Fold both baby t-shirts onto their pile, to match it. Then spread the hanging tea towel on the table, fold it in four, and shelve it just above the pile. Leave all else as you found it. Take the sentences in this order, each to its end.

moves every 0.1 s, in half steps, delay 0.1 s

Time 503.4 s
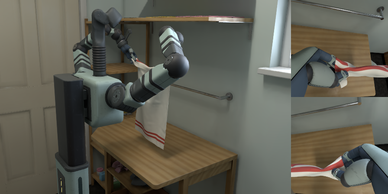C514 R522546605437550559574563525000t512540601i517547604m504548604r489544602e526532508 L484547660532550420450437441000t514460602i518451606m503462603r490462602e398536693

hold
hold
hold
hold
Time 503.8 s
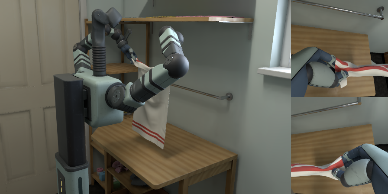C514 R522546605437550559574563525000t512540601i517547604m504548604r489544602e526532508 L484547660532550420450437441000t514460602i518451606m503462603r490462602e398536693

hold
hold
hold
hold
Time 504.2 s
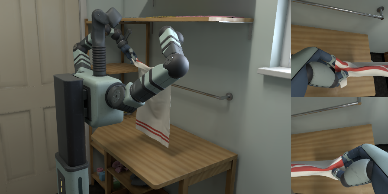C514 R522546605437550559574563525000t512540601i517547604m504548604r489544602e526532508 L484547660532550420450437441000t514460602i518451606m503462603r490462602e398536693

hold
hold
hold
hold
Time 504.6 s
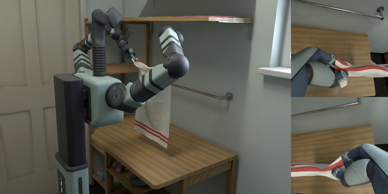C514 R522546605437550559574563525000t512540601i517547604m504548604r489544602e526532508 L484547660532550420450437441000t514460602i518451606m503462603r490462602e398536693

hold
hold
hold
hold
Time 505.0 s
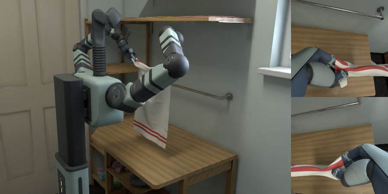C514 R522546605437550559574563525000t512540601i517547604m504548604r489544602e526532508 L484547660532550420450437441000t514460602i518451606m503462603r490462602e398536693

hold
hold
hold
hold
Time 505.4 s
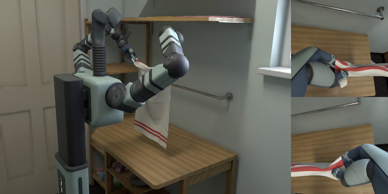C514 R522546605437550559574563525000t512540601i517547604m504548604r489544602e526532508 L484547660532550420450437441000t514460602i518451606m503462603r490462602e398536693

hold
hold
hold
hold
